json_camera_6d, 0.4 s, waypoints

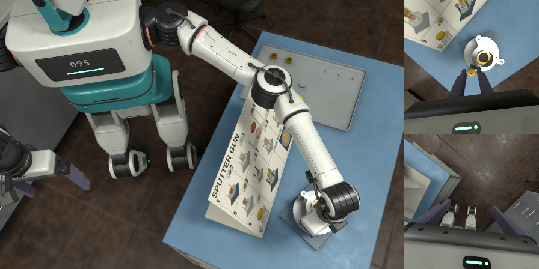R -349 129 844, 12 43 89, -99 13 6, 128. L 314 247 951, 12 44 89, 83 -54 15, 32. Base. Camera 1127, -12 -43 -89
{"right": {"position": [-0.349, 0.129, 0.844], "rotation": [0.091, 0.891, -0.445, -0.989, 0.133, 0.064], "gripper": 0.128}, "left": {"position": [0.314, 0.247, 0.951], "rotation": [-0.545, -0.723, 0.424, 0.830, -0.536, 0.154], "gripper": 0.032}, "base": [0.000, 0.000, 0.000]}

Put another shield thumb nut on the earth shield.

{"right": {"position": [-0.349, 0.129, 0.844], "rotation": [0.091, 0.891, -0.445, -0.989, 0.133, 0.064], "gripper": 0.128}, "left": {"position": [0.311, 0.196, 0.912], "rotation": [-0.652, -0.646, 0.398, 0.750, -0.627, 0.211], "gripper": 0.045}, "base": [0.000, 0.000, 0.000]}
